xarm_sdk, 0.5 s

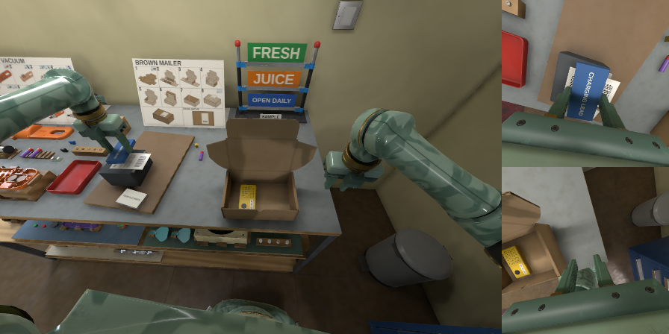R 457 -184 932, 13 0 -99, 0 -100 0, 30. L 512 507 924, -1 -1 -100, 18 -98 1, 50. Base. Head 8 50. Camera 155 11 1336, 64 9 -77, 14 -99 0
right.set_servo_cartesian([456.9, -183.6, 931.6, 179.7, -7.6, 0.0])
right.set_gripper_position(235)
left.set_servo_cartesian([512.2, 506.8, 923.9, 179.6, 0.4, 10.5])
left.set_gripper_position(385)
base.move(0.0, 0.0, 0.0)
head.move(8.0, 50.1)

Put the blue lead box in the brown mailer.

right.set_servo_cartesian([457.2, -183.7, 931.5, 179.7, -7.6, 0.0])
left.set_servo_cartesian([512.6, 506.8, 923.8, 179.6, 0.5, 10.5])
left.set_gripper_position(308)
base.move(-17.4, -25.9, 5.0)
